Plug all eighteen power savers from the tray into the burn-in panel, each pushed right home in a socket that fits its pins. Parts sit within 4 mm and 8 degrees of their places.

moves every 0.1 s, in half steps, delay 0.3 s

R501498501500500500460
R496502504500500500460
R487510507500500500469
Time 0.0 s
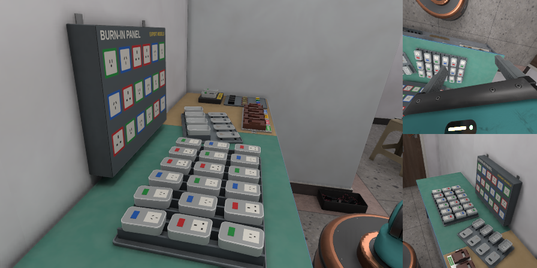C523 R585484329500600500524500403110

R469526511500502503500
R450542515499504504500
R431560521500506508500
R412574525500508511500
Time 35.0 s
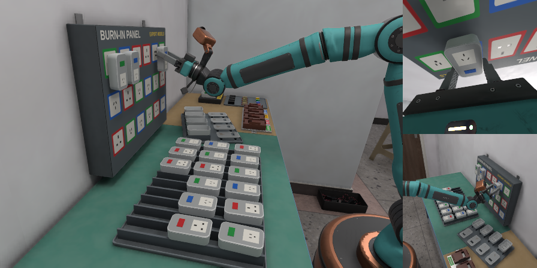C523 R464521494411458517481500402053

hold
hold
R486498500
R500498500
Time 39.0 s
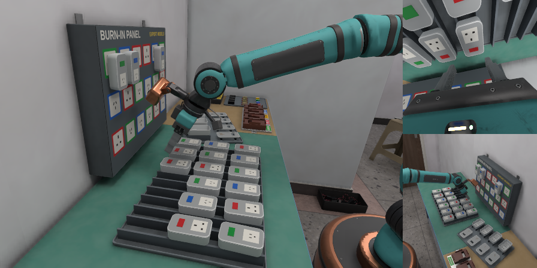C523 R481586421459591508479499402068

R497506497499500499500
hold
hold
hold
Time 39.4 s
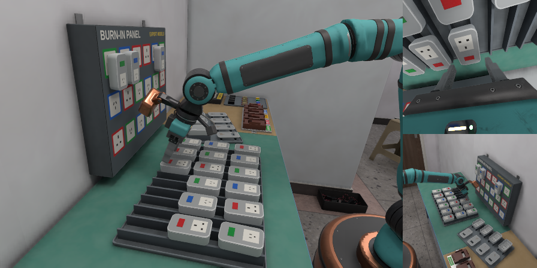C523 R479591419464593507479500402068

R501504499501500504500
R501512499503500509500
R501526496504500510500
R501534496504498510500
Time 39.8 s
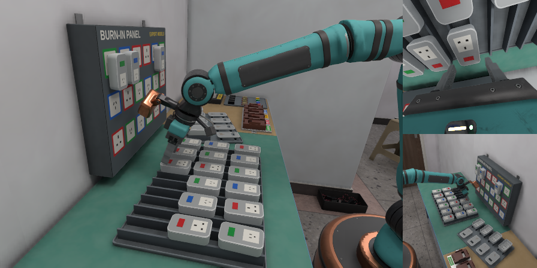C523 R479591419465593507479500402068

R500538497503500509500
R501534499
R503522500
hold
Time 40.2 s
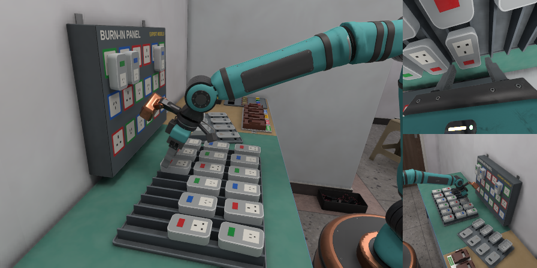C523 R479596419460591509480500402068

hold
hold
R501496499500498500479
hold
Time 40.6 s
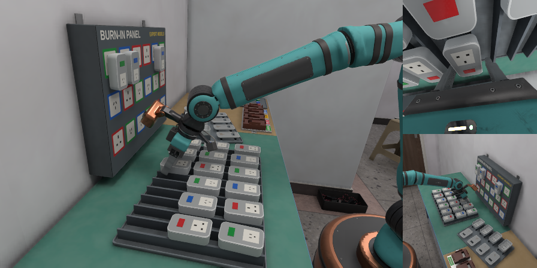C523 R479600419458591509479500402068

hold
hold
R501490499
R501478499
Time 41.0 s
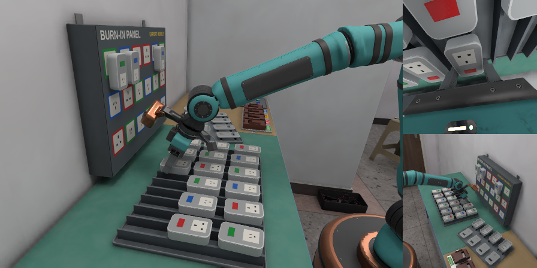C523 R479600419458591509480500402053

R501460499500500506500
R499440499501500516500
R497426503503498528500
R493418507501496538500
R494420514504496544500
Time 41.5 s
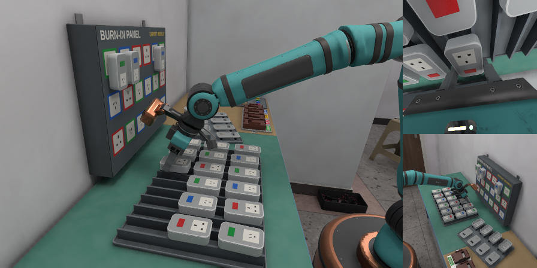C523 R479596419457590508480500402053

R491418520504496547500
R493420524504498547500
R493418530504498547500
R494418534505500548500
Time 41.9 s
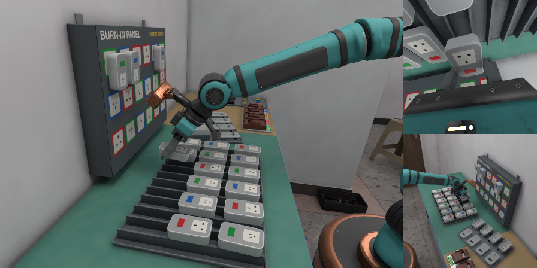C523 R477583420439579508482497402053

R494416537507500547500
R496418535508500548500
R496418538508500545500
R497420540510502547500
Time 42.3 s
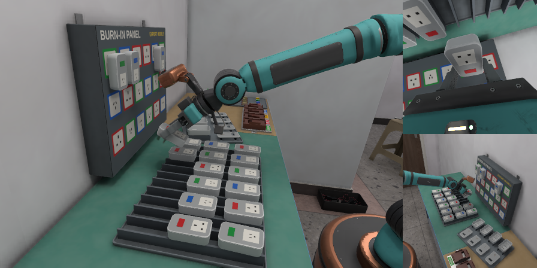C523 R476570425419558509485494401053

R497416542510502547500
R498416544510502547500
R497418542510502547500
R496418541511504545500
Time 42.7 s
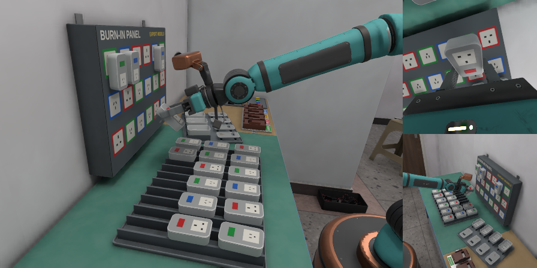C523 R474556432407534511486494401053

R496418541511504545500
R494418542512506547500
R493420541512504547500
R486424540512506547500
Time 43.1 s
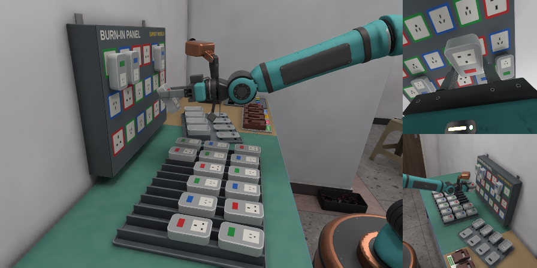C523 R473542439401507514486496401053

R480426539512504544500
R473438535512504541500
R469450528510504535500
R466466520507504527500
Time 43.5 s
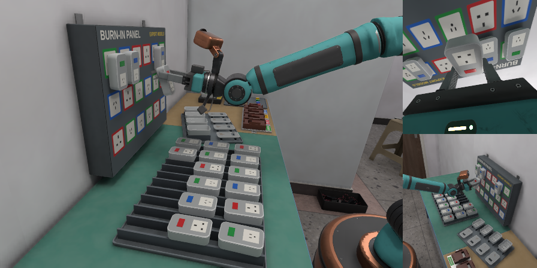C523 R471529447404479516484498401053

R467480513506502517500
R474490508
R482494504
R489496503
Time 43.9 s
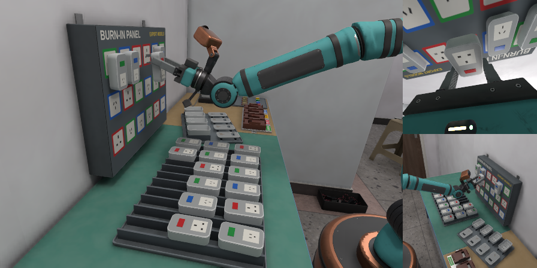C523 R465522451410460517482500402053

hold
hold
hold
R500496500
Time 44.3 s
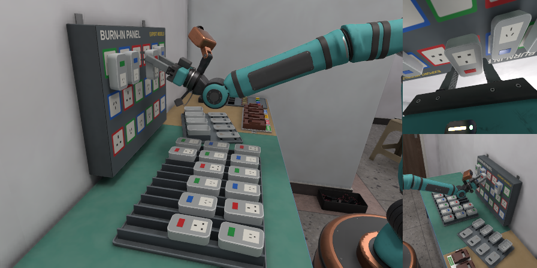C523 R462521452411458517482501402053

R496496501
R489496503
R482496504
R473498504
R466498505
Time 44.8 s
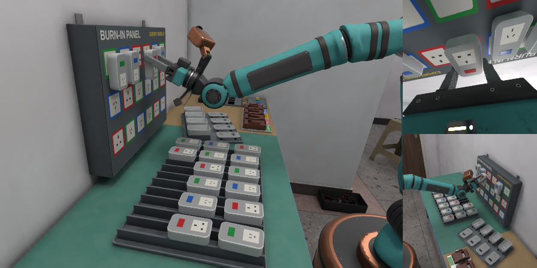C523 R461521453411458517482501402053

R462500507
R459500507500500500500
R460500505
R463500505
